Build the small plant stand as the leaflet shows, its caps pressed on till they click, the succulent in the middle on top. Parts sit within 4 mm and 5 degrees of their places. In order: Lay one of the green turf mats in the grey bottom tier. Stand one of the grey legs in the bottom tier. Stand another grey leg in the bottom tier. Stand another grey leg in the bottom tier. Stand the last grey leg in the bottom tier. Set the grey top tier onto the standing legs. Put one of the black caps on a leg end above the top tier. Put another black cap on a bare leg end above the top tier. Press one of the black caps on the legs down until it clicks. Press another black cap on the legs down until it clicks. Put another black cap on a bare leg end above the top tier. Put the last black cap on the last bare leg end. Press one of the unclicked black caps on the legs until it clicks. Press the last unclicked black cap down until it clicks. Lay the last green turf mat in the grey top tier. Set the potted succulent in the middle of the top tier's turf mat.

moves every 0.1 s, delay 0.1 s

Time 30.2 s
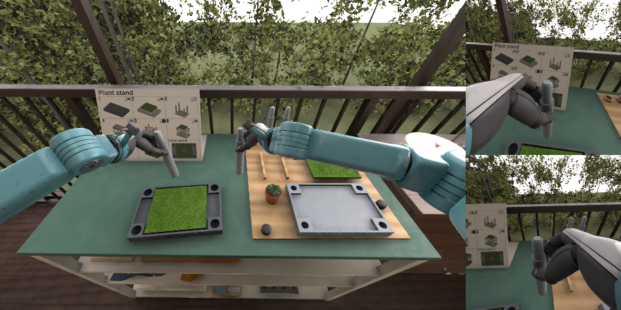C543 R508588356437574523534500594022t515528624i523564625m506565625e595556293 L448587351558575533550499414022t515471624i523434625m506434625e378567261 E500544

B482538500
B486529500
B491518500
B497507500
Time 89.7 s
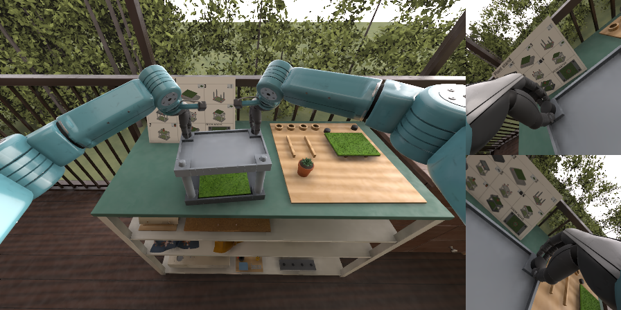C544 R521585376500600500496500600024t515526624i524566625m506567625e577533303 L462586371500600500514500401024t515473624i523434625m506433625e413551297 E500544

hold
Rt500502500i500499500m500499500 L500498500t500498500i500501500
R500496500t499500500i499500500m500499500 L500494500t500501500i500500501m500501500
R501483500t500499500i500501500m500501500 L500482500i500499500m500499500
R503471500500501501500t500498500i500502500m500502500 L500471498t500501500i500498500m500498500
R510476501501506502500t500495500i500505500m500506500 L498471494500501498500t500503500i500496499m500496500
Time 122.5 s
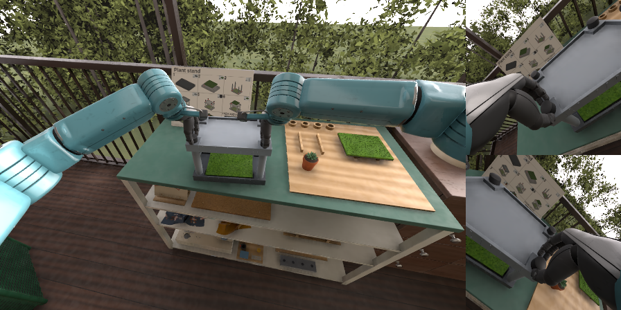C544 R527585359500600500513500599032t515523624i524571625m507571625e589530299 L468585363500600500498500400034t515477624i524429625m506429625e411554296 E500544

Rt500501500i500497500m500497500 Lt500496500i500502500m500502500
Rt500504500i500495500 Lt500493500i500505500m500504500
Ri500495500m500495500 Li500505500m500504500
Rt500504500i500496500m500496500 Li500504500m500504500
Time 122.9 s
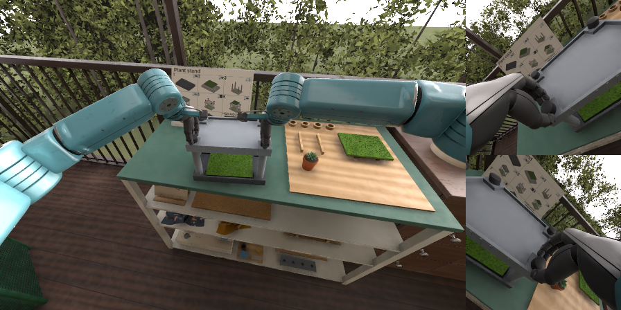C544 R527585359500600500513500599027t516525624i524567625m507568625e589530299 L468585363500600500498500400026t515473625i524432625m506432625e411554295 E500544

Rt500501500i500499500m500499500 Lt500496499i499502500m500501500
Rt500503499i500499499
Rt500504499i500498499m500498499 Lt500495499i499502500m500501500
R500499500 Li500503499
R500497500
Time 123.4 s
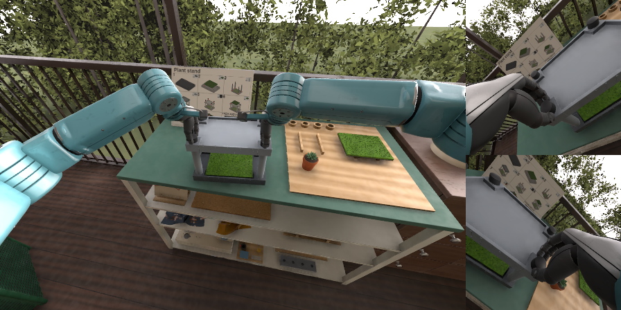C544 R527585359500600500513500599025t516527624i524566625m507567625e589530299 L468585363500600500498500400024t515472624i524433626m506433625e411554295 E500544

R500496500 Lt501496499m500502499
hold
hold
hold
R500501500 L500498500
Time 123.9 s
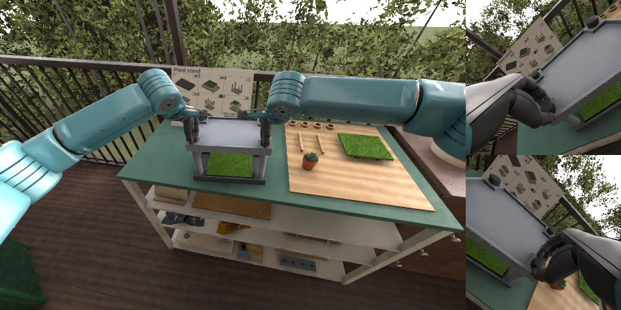C544 R527584359500600500513500599025t516527624i524566625m507567625e589530299 L468585363500600500498500400024t515472624i524433625m506433625e411554295 E500544

R500503500 L500496500
R500503500
L501497500
hold
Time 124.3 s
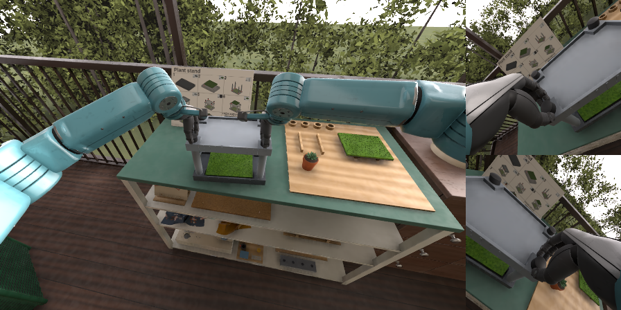C544 R527585359500600500513500599024t515527624i524566625m507567625e589530299 L468585363500600499498499400024t515472624i524433625m506433625e411553296 E500544

L500498500
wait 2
R500499499t500502500i500499500m500499500 L500500500t500497500i500502500m500501500
R500496499t500501500 L500498500t500499500i500501500m500501500
R500485500t500499500i500501500m500501500 L500486500t500501500i500499500m500499500
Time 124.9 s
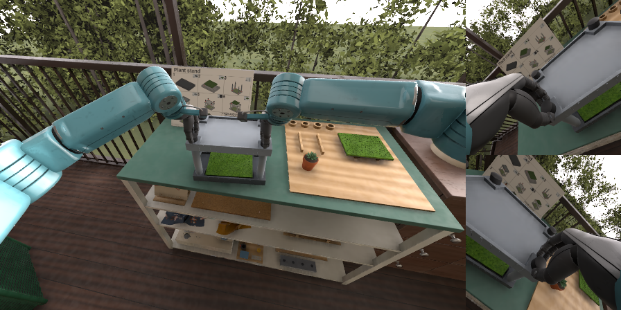C544 R527585359500600500513500599025t515526624i524566625m507567625e589530299 L468585363500600500498500400024t515472625i524433626m506433625e411553296 E500544

R500474500500499500500t500499500i500502500m500501500 L501473500500501500500t500501500i500498500m500498500
R502471501501496500500t500498500i500503500m500503500e504484496 L504470500501503500500t500503500i500498500m500497500
R505478502503493501500t500492500i500509500m500509500 L507476500503506499500t500508500i500492500m500492500
R510489505505486502500 L513488502505511498500t500509500
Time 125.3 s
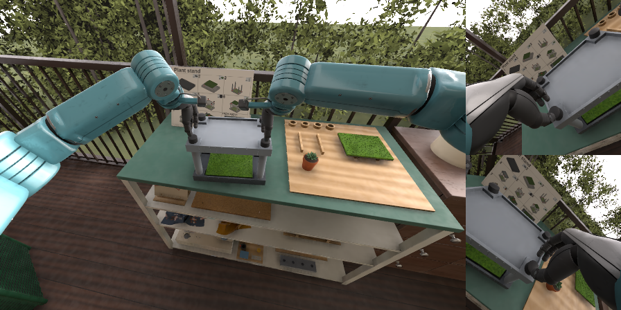C544 R528576359500600502509499600029t515525624i524569625m507569625e591525298 L469575364500600501495501400029t515475625i524431626m506431625e412549297 E500544

R514499507507480502500t500494500 L518499503507516497500m500495500
R516503508509477503500i500502500 L521505503508519497500
R515504507509477503500 L522506503508519496500m500499500
R515504507509477503500 L522506503509519496500
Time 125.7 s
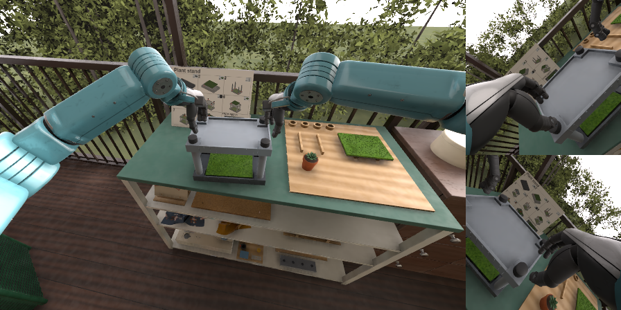C544 R533575362494599511481488597043t515518624i524575625m507576625e603530292 L477574365506599510472512405043t515482625i524424626m506424625e411552296 E500544

R515505507508476503500 L521506503509519496500e498508497
R516505508508476504500 L521506503508519496500
R515505508508477504500 L520506503508518496500
R514504507508480503500 L518506503507517496500
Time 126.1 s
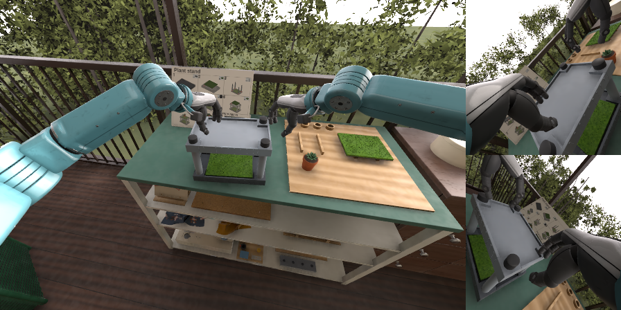C544 R539577366484597519450475583043t515518624i524576625m507576625e612535286 L487576367515597519448525418044t515483625i524424626m506424625e411556295 E500544

R512503506507484502500e507507494 L515504503506514497500
R509502505505488501500 L511503502505510498500
R505502503504491501500 L508502501503507498500
R502501501
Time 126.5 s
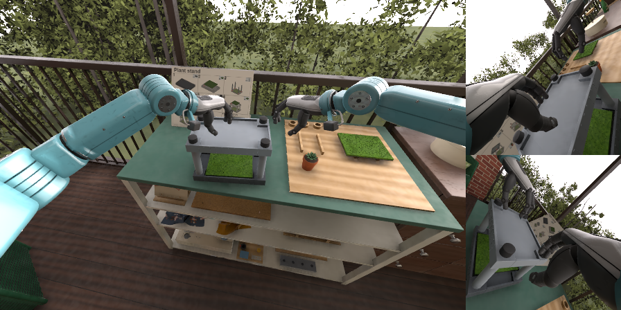C544 R543578368477594523435467568043t515518624i524576625m507576625e614538284 L493578368523594524436533431044t515483625i524424626m506424625e412558295 E500544

R501501500501498500500
L500500500500500500500
R500500500
hold
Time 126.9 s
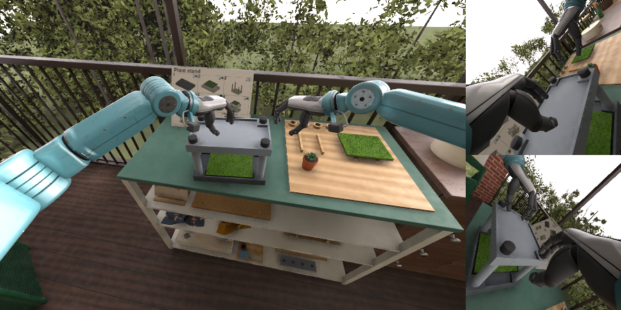C544 R543578368475594524433465566043t515518624i524576625m507576625e614539284 L493578368524594524434534433044t515483625i524424626m506424625e412558295 E500544

B501498500
B503492498
L501500500 B507484496
B510476494
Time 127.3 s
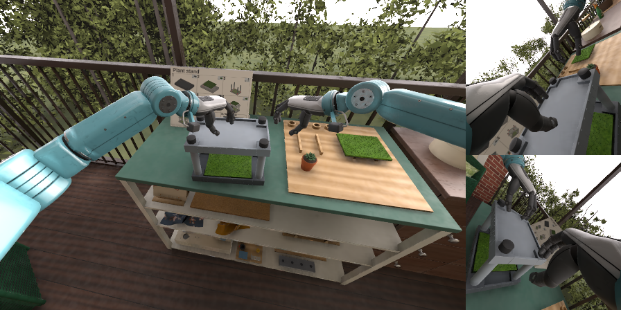C543 R543578369476594524433466566043t515518624i524576625m507576625e613539284 L494578368524594524435534433044t515483625i524424626m506424625e411558295 E500544

B513468493
B516460491
B519454489
B521448488
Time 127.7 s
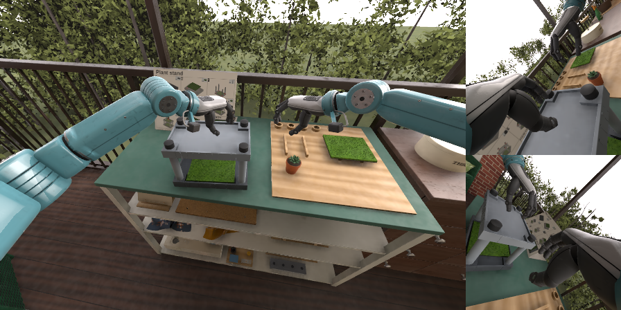C543 R543578369476594524433466566043t515518624i524576625m507576625e614539284 L494578368524594524435534432044t515483625i524424626m506424625e413558295 E500544

B523444487
B524441486
B525438486
B526436485
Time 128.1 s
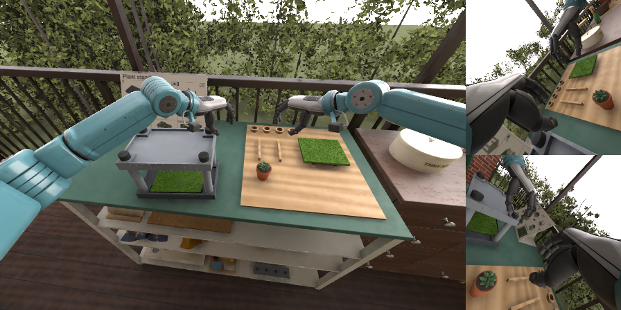C544 R543578368476594524433466566043t515518624i524576625m507576625e614539284 L493578368524594524435534432044t515483625i524424626m506424625e413558295 E500544

B526436485
B525438485
B524440486
B523442487
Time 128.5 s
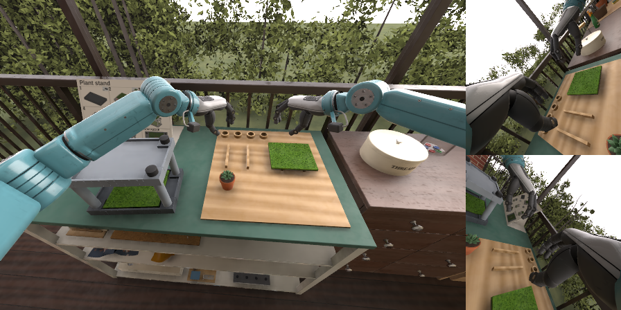C544 R543578368475594524433466566043t515518624i524576625m507576625e614539284 L493578368524594524435534432044t515483625i524424626m506424625e412558295 E500544

B522446488
B520452489
B518458490
B515465491
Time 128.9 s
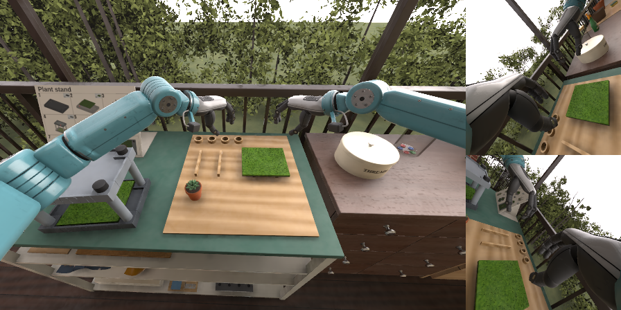C544 R543578368475594524433465566043t515518624i524576625m507576625e614539284 L493578368524594524434534432044t515483625i524424626m506424625e412558295 E500544

B511472493
B508480495
B505489498
hold
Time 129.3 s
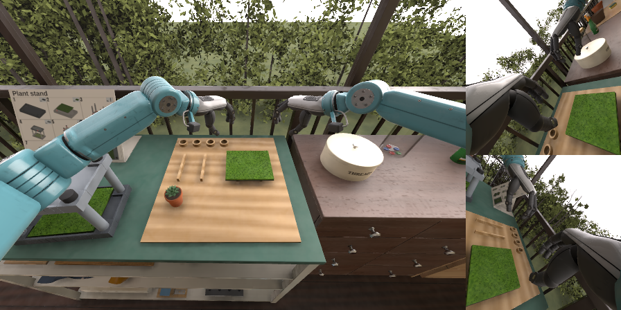C544 R543578368475594524433465566043t515518624i524576625m507576625e613539284 L493578368524594524434534432044t515483625i524424626m506424625e412558295 E500544

hold
hold
hold
hold
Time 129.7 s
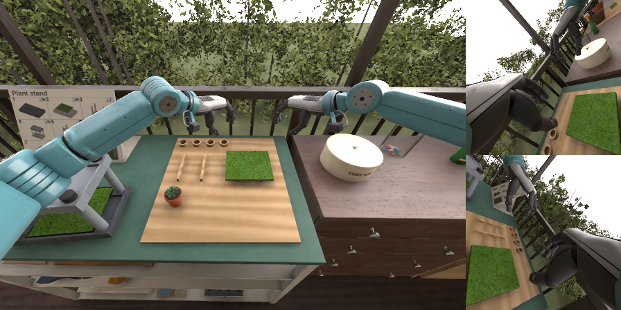C544 R543578368476594524433466566043t515518624i524576625m507576625e614539284 L493578368524594524435534432044t515483625i524424626m506424625e412558295 E500544

hold
hold
R499512504t500504500i500497500m500496500 L499512503t500495500i500505500m500504500
R499527508t500510500i500491500m500491500 L499526508t500494500i500506500m500509500
R498541512t500506499i499498500m500498499 L499541512t500494500i500506500m500510500
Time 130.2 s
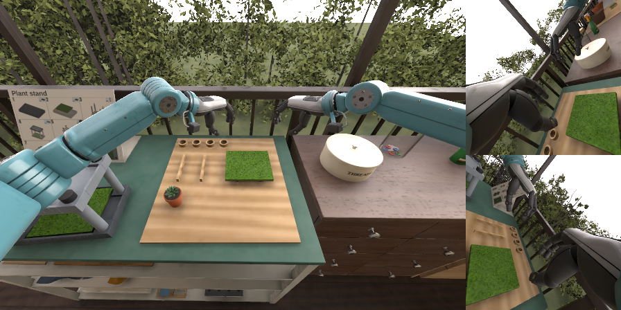C543 R543581370476594524433466566039t515520624i524574625m507574625e613542285 L493581369524594524435534432039t515480625i524427626m506426625e413560295 E500544

R498547514t502523494i499490498m499490497 L498547514t500494500i500506500m500505500
R498549514t500502500i500497500m500496500 L497550514t500495500i500505500m500503500
R498547514t499499502m500498502 L498547514t500496499i499503499m500502499
R498542512t499499501i500500501m500500501e482524507 L498542512t501485496i499508498m500508498
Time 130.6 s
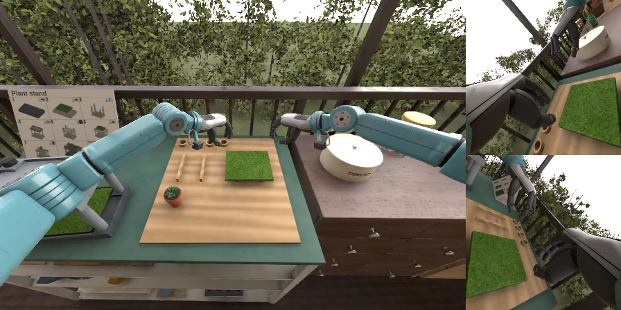C544 R542600375475594524433466566018t516533623i524566625m506566624e606554289 L492601375524594524434534432025t515473625i524434626m506434625e418568294 E500544

R499535510t502523492i498488497m499489496 L498535509t500499500i500501500m500500501
R499526508t500503499i500499500m500497499 L499526507i500499501m500498501
R499519505t499491502m500502501 L499518505
R500510503 L500509503
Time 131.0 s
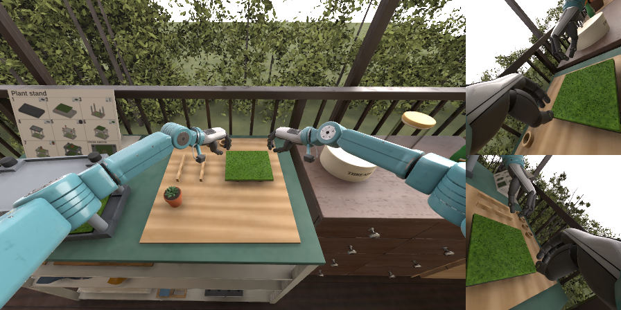C544 R542614379475594524433466566007t516540621i523562624m506561623e600561290 L492614378524594524434534432020t515470624i524436625m506435625e423572293 E500544

Rt500492502
hold
hold
R499511500 L501512500501501500500
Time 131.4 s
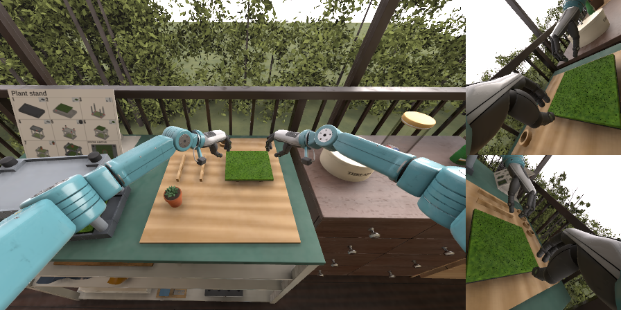C544 R542615379476594524433466566022t515528624i524565625m506565625e599562290 L492615379524594524435534432022t515471624i524435626m506435625e423572293 E500544

R498522500500501500500 L503523500
R497524500 L504524500
R496517500 L504517500
R495511499 L505510500
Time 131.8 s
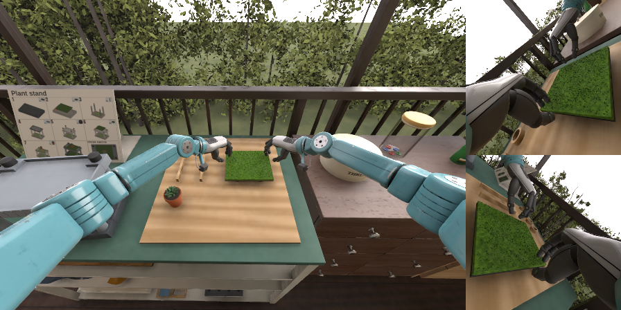C544 R540624379476594524433466566022t515528624i524565625m506565625e596567290 L493624379524594525434534433022t515471624i524435626m506434625e427576292 E500544

R493505500 L506505500
R493502500 L507502500
R493501500 L508501500
hold
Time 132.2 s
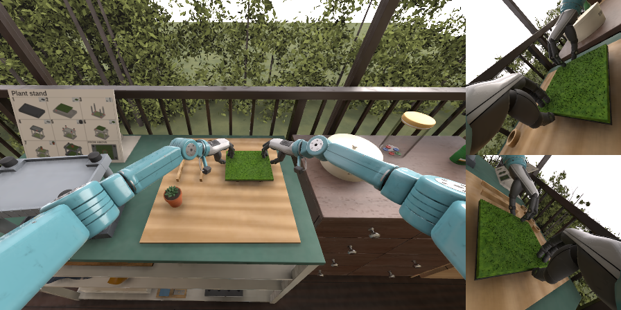C544 R538625379476594525434466566024t514527624i524565625m506565625e594568291 L496625379524594525434535433023t513473625i524435626m506435625e430576293 E500544

hold
Rt502503500 Lt503497500
Rt503503500 Lt504496500
Rt503504500 Lm501500501
R497493500t502502500i500496501m500496501 L502494499t503496499i500501499m500501500
R497481500 L502481499t503493498i500503499e491490504
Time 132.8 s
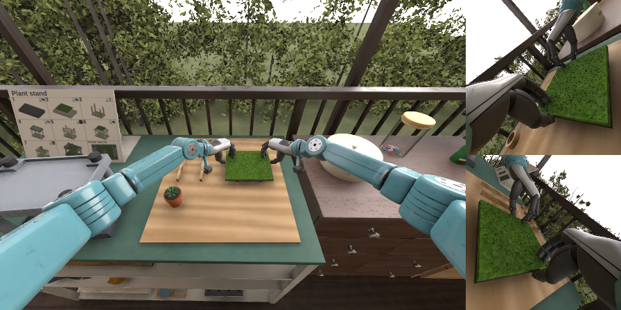C544 R538624379476594524433466566024t513525625i524565625m506565625e594567291 L496624379524594525434534433024t513474625i524436625m507435626e430576293 E500544

R492469496t502504499i500501500m501500500e513474504 L497470495
R485465488500499500500t503508499i500501499m500501499e515467504 L488466486t503493499
R476465479499498500500e514463504 L480466477500499500500
R470466474499498501500e511460503 L474465472500498500500
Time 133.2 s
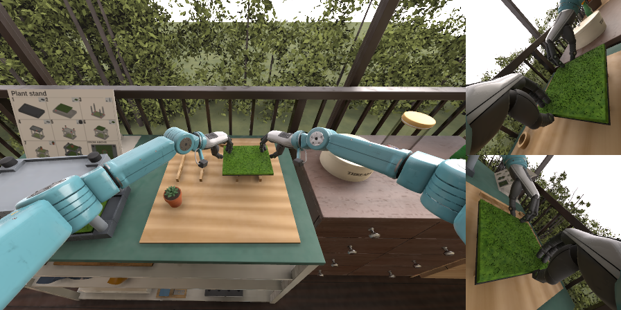C544 R533611375476594524432466566022t512526625i524564625m506563625e600555292 L491612374523594525434534433021t513473624i524438625m506436625e417572291 E500544

R467466471500498501500e507462503 L471465468500498499500
R466465470500498501500 L470465467499498499500
R465465469500498501500 L470466467499498500500
R466465470499498501500 L470465468
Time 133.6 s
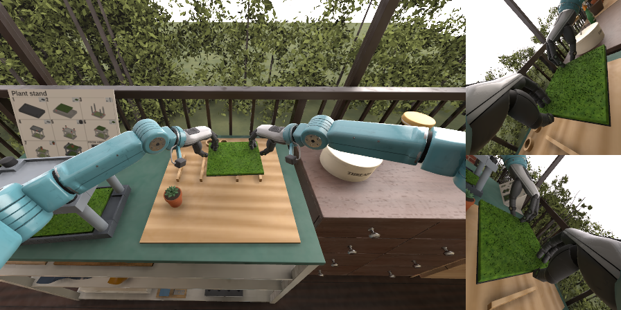C544 R520598363475594524431466564021t512527625i524564625m506564625e603544293 L478598361522594526436534431021t512473624i524438625m506436625e399568283 E500544

R466464471500497500500 L471465468500498499500
R465464471500497500500 L470465467
R467466471 L471466468499498499500
R469468473500498501500 L473468471
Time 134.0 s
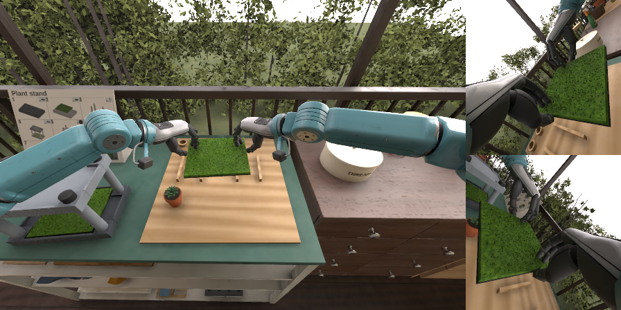C544 R507584351475594523429466562021t512527625i524564625m506564625e601540294 L465584348522594527439535429021t512473624i524438625m506436625e385561273 E500544

R474473478e490487506 L479474476499499500500
R480480483 L484481481500499500500
R487487489 L491487488
R493494494500499501500
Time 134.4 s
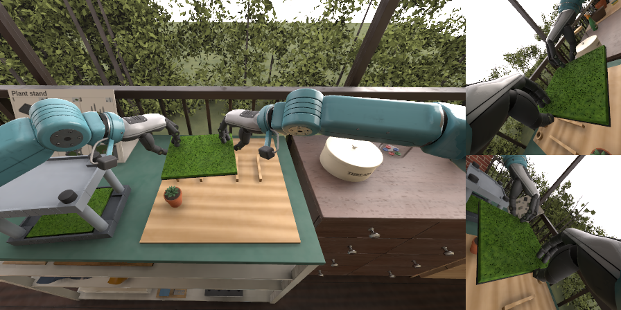C544 R499575344474594523428466561021t512527625i524564625m506564625e598536296 L457575340522594527440535428021t512473624i524438625m506436625e378555265 E500544

R497498498 L501498499
hold
hold
B500501500
B499505500
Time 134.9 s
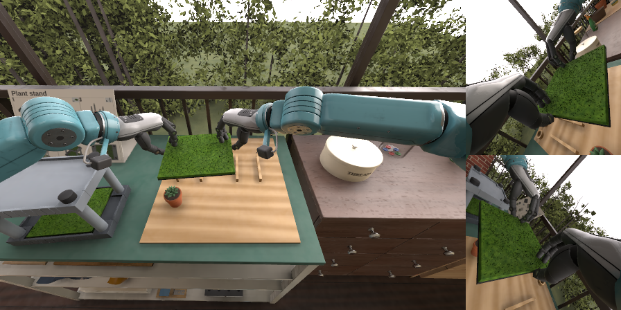C544 R498575344474594523428466560022t511527625i524564625m506564625e598536296 L457575340522594527440535428021t512473624i524438625m506436625e377555265 E500544

B498513500
B497522500
B496532500
B496540501
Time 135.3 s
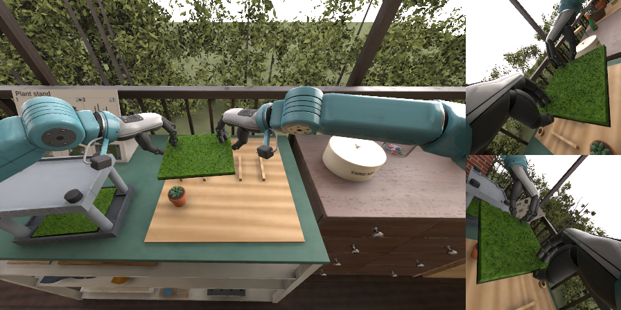C544 R498575344474594523428465560022t511527625i524564625m506564625e595536295 L457575340521594527440534428021t512473624i524438625m506436625e375555264 E500544

B495547501
B494553500
B493559500
B492563501
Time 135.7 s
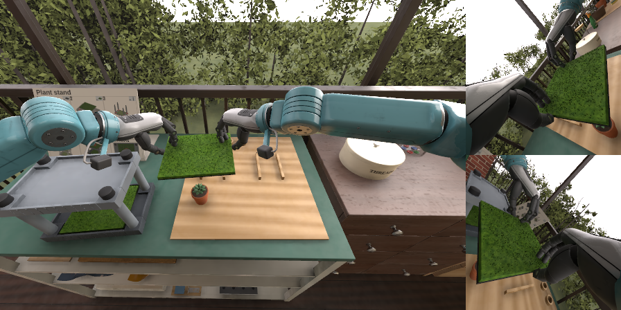C544 R498575344474594523428465560022t511527625i524564625m506564625e594536295 L457575340521594527440534428021t512473624i524438625m506436625e374555264 E500544

B492566501
B492568500
B492568500
B492567501
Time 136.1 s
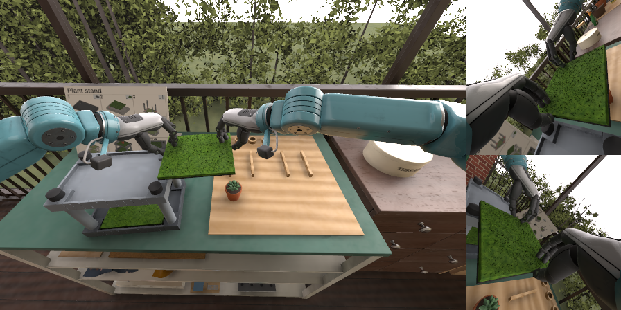C544 R499575344474594523428465560022t511527625i524564625m506564625e594536295 L457575340522594527440534428021t512473624i524438625m506436625e374555264 E500544

L502499499 B492565501
B492561501
B493556500
B494551500
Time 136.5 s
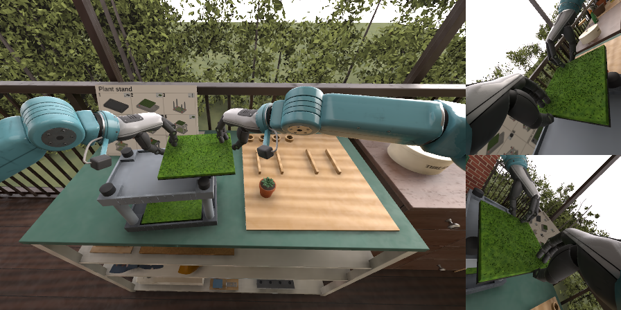C544 R499575344474594523428466560022t511527625i524564625m506564625e595536295 L457575340522594527440535428021t512473624i524438625m506436625e375555264 E500544

B495545500
B496537501
B497528501
B497519500
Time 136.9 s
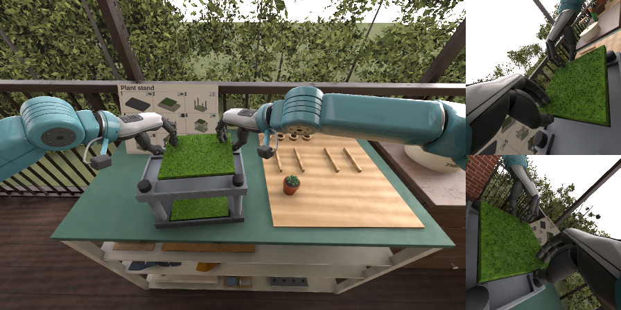C544 R499575344474594523428466560022t511527625i524564625m506564625e598536296 L457575340522594527440535428021t512473624i524438625m506436625e378555265 E500544

B498510500
hold
hold
hold
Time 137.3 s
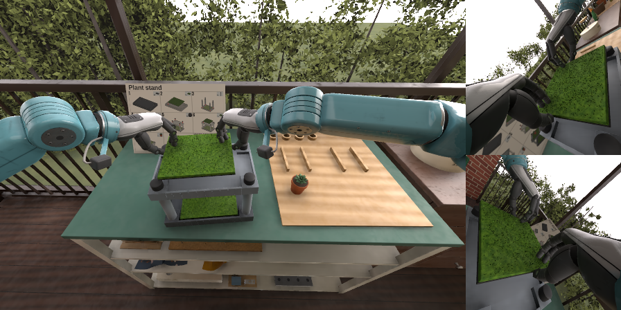C544 R499575344474594523428466560022t511527625i524564625m506564625e598536296 L457575340522594527440535428021t512473624i524438625m506436625e378555265 E500544

hold
hold
hold
hold
